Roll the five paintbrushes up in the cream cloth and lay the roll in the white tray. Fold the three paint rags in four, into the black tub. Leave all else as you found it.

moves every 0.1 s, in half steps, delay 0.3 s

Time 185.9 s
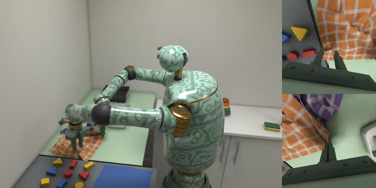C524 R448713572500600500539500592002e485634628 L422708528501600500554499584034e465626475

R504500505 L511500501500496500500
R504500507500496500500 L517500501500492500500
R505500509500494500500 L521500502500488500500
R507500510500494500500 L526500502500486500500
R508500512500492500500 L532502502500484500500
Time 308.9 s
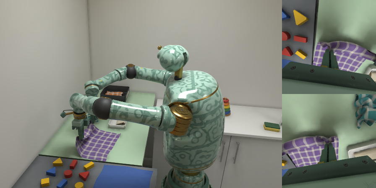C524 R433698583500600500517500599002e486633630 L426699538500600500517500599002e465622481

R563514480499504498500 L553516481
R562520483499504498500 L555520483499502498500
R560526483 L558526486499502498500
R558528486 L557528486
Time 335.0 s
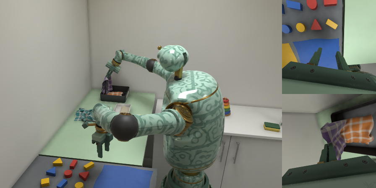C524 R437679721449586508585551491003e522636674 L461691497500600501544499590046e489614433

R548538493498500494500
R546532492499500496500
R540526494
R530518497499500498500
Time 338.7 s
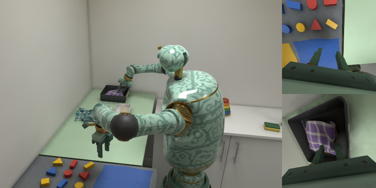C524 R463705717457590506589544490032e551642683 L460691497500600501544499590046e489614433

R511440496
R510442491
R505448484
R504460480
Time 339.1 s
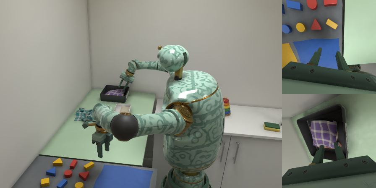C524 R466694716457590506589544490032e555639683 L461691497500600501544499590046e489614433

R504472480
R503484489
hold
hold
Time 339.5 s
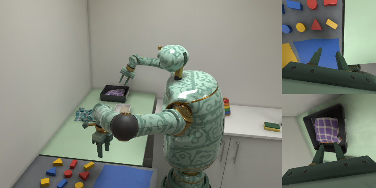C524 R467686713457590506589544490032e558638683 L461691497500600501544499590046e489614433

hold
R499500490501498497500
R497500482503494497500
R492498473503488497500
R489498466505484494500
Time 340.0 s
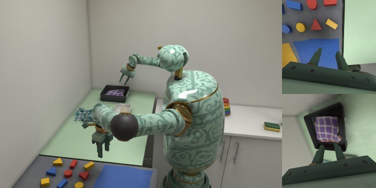C524 R467685712457590506589544490032e558637683 L461691497500600501544499590046e489614433

R488498456506480492500
R486498448508476491503
R482498436508472491500
R480498431509468489500
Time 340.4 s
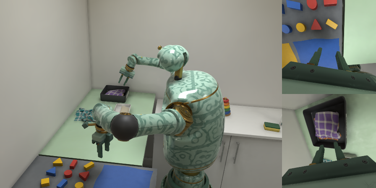C524 R466685707459591505591541498032e557637683 L461691497500600501544499590046e489614433

R479496427508466487500
R479496427509468489500e465492496
R478498425509468489500
R479496427509466489500
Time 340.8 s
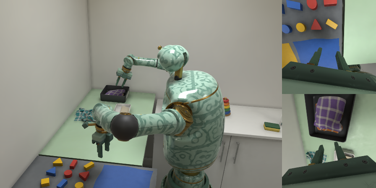C524 R462684694465593503592534519035e552638683 L461691497500600501544499590046e489614433

R479498427508466487500
R480498429509468489500
R477500426509466489500
R474502424509466489500
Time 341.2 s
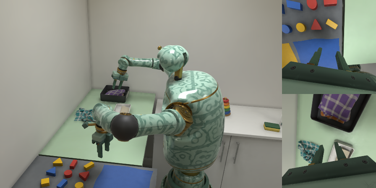C524 R457684679472596502587524543035e544636682 L461691497500600501544499590046e489614433

R471510421507466487500
R468516420503466489500
R465520417501466489500
R463522417501466489500
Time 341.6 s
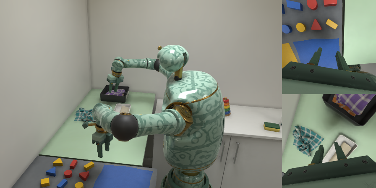C524 R451685662481598503574512566035e530635677 L461691497500600501544500590046e489614433

R463522417503466489500
R463524417503466489503
R464524419501466491500
R465528421501466491500
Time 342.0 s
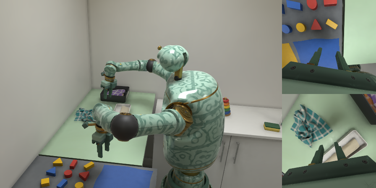C524 R444689644489599501556506583035e515636669 L461691497500600501544500590046e489614433

R470532432501472491500
R476536445500480494500
R482538457499488498500
R486536469499492498500
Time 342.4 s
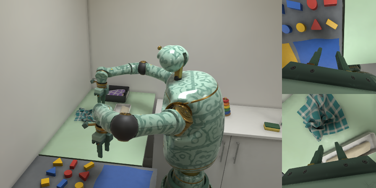C524 R437694629496600500537501593038e504636660 L461691497500600501544500590046e489614433

R490528476
R495520483500498500500
R497510490
hold
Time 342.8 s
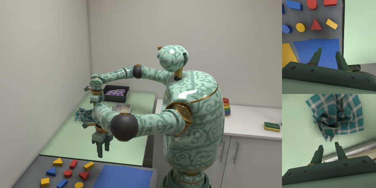C524 R432703619500600500526500597038e496641650 L461691497500600501544500590046e489614433

hold
hold
R503506497500500500492
R506516494498502501489
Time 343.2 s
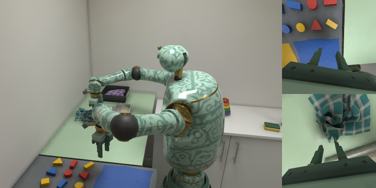C524 R432705617500600500525500597038e495642649 L461691497500600501544499590046e489614433

R506528494
R503534497
R500536500
R498534501
R495528504
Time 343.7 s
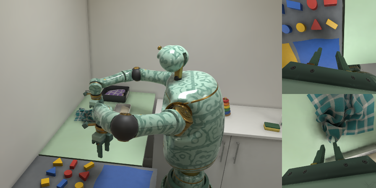C524 R432709616500600499526501597027e496645649 L461691497500600501544499590046e489614433

R495522504500500500497
R497514503
R498508501
hold
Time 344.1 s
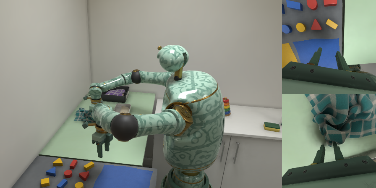C524 R432716617500600500526500597027e495648648 L461691497500600501544499590046e489614433

hold
R500498500500500500489
hold
hold
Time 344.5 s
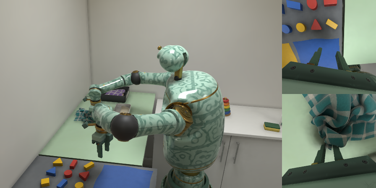C524 R431718617500600499526500597024e495649647 L461691497500600501544499590046e489614433

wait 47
R503500501500500500493
R503500501500500500493
R502498499500500500495
hold
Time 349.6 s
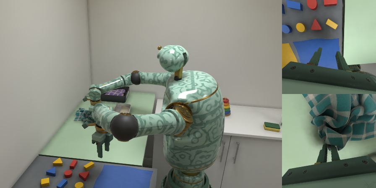C524 R431718617500600499526500597013e495649647 L461691497500600501544499590046e489614433

hold
hold
hold
hold
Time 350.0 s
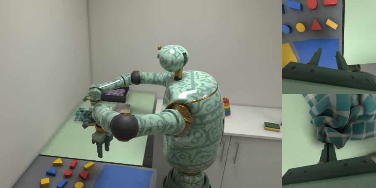C524 R431718617500600499526500597003e495649647 L461691497500600501544499590046e489614433

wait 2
R503496491501504502500
R504490480501506502500 L501498497
R508484466502510499500 L500498494500498500500
R510480453502514499500 L500498492498498501497e503506495
R512478439500518500500 L499500490497498499500e502508493
R512478431500522500500 L501500489499498498500
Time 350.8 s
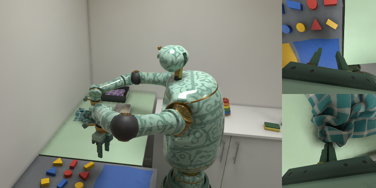C524 R431717615499600500529500596003e495649647 L461691496500600501544499590046e489614432

R511480423500522500500 L500500487500496500500
R511486421500522500500 L502502487500496500500
R507490422500522500500 L500502485500496500500
R506492420500520500500 L500500485500496500500e510510486
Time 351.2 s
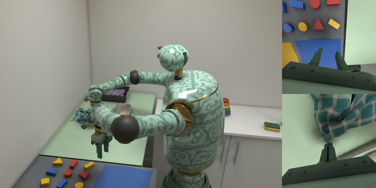C524 R434712601500600501542500591003e493647643 L460691494501600500542500591043e490615431

R506494418500520500500 L502500485500496500500e512514484
R504496419500520500500 L502502485500496500500e508518487
R504496421498522501500 L501502483500496500500
R506496420498520501500 L501500483501496502500
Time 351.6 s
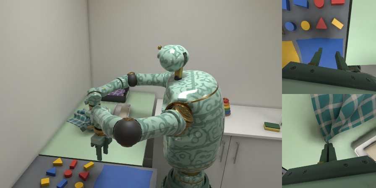C524 R435711585500600501555499583003e488647634 L460691491501600500539500592043e492616429

R511498423500520500500 L503502484498496501500
R513500422500520500500 L502502485498496501500
R521502426500516500500 L500502485500496500500
R528502428498512501500 L500500487500496500500
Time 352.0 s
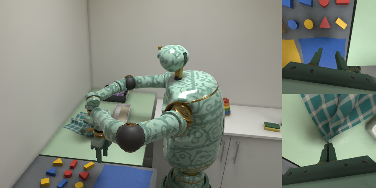C524 R436710568500600500567500574003e485649622 L460692488500600500537500593043e494619426

R538504434 L501500489500496500500
R545506438 L501500489500496500500
R551508442 L503502489e509514489
R555508443 L503502489500498500497e509518489
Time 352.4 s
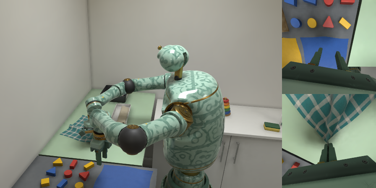C524 R441711553500600500575500566003e483650611 L460692485500600500534500594043e496620424

R555510443 L503502491500496500497
R555508443 L501502491
R549508449 L501500491500498500500
R541506458 L501500491500498500500
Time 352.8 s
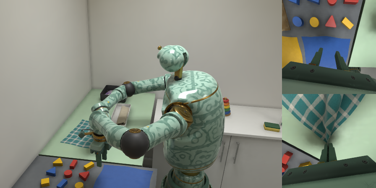C524 R451713540500600500575500566003e483652605 L460693482501600500532500595040e498623422

R530506470 L502500493
R521502479500500500500 L503500497500498500500
R511500488 L502500499
hold
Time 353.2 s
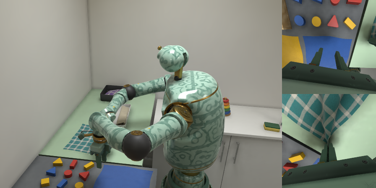C524 R461714529500600500575500566003e484655597 L460693480501600500530500595040e500624421

R502500499
hold
R502500499500500500510
R503502497501500502505
R506506494501500502518
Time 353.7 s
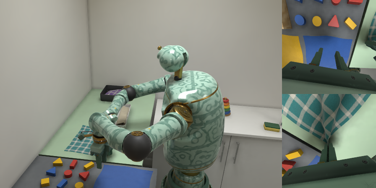C524 R463715528500600500575500566003e484655596 L461693480501600500529500596040e500624421

R506506494
R507504496500500500531
R503498497
R502492499
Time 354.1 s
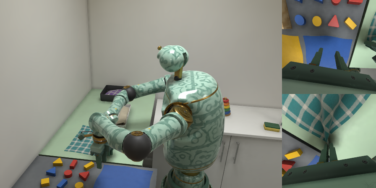C524 R463715527499600500575500566010e485656596 L461693480501600500529500596040e500624421

R501484504500498500500
R504476507500496500500 L501500504
R504464511500492500500 L502500508
R503456518500490500500 L504500511499498503500
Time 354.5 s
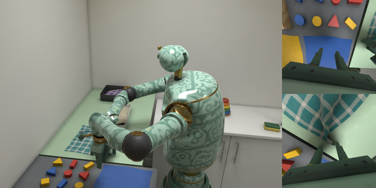C524 R464715527500600501575500566041e484655595 L461693480501600500529500596040e500624421

R506460534500484500500 L504504526499496503500
R509470554500476500500 L506508544500494500500
R510482570499472498500 L507510561500494500500
R511492581501472497500 L508512571500494500500
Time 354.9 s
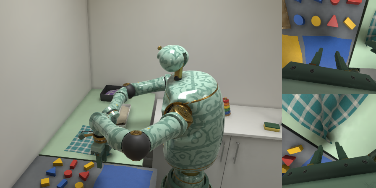C524 R464709529499600500571500570041e483651598 L461694482500600500529500596040e499624421

R509498583502472499500 L510514572500494500500
R509498581502472499500 L510514572500492500500
R509498581500472500500 L508514573500492500500
R509498583499472498500 L506512573503494501500
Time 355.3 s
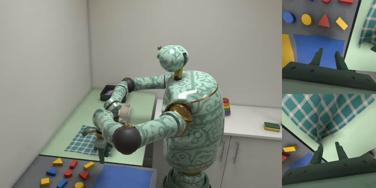C524 R466704544499600500555500583041e483647616 L462696495500600499524501597040e487623431

R509498583501472497500 L508512573503494501500e458500561
R511498581502472499500e529492571 L508514571500494500500
R509504577502474499500 L507520569500494500500
R508512571500476500500 L506526567502492499500
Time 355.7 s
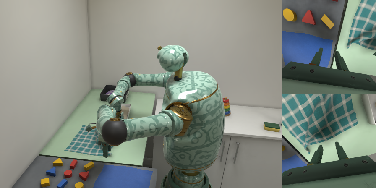C524 R468704562500600499537501593041e487644633 L464699511500600499519501598040e477623444

R505520555500482500500 L503532558
R506524538502490499500 L502532546501496502500
R503522524502494499500 L501528531501496502500
R501516516 L502520520
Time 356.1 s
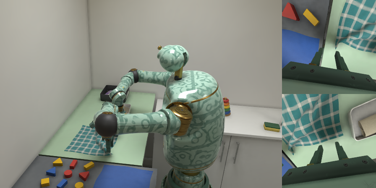C524 R470705575499600500521501598041e492644644 L465703524500600499515501599040e471625455

R500510508 L501510510
R501502502500500500500 L501502504
hold
R502498499
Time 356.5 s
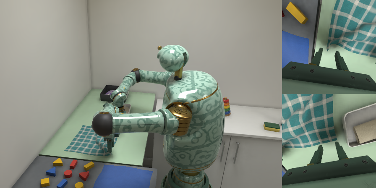C524 R470710582500600500515500599041e495645648 L465710531500600499512501599040e468630463

R502500499 L500500500500500500496
R501506502500496500500 L499506498500502500500
R499510503500494500500 L500514494502504499496
R499514504 L500522492502504499500
